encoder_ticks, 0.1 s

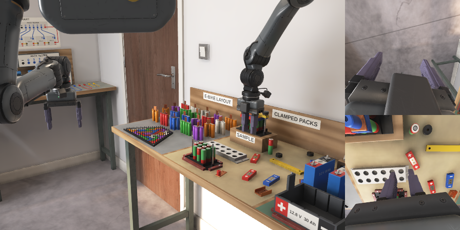R joints 56 87 -109 104 -38 -13 -20, 239 -513 119, 0 0 -100, -86 -52 0, 29. L joints -27 7 -13 130 0 -102 15, 261 187 184, 0 0 -100, 0 -100 0, 94. Torso joints 721. Base. Camera -907 2 523, 95 -17 -27, -18 -98 -2
2680,3035,813,3229,1613,1905,1822,29,1739,2127,1896,3525,2049,889,2219,94,721,0,0,2048

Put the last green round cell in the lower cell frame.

2666,3038,817,3125,1633,1987,1600,29,1740,2128,1896,3525,2049,889,2219,94,721,0,0,2048
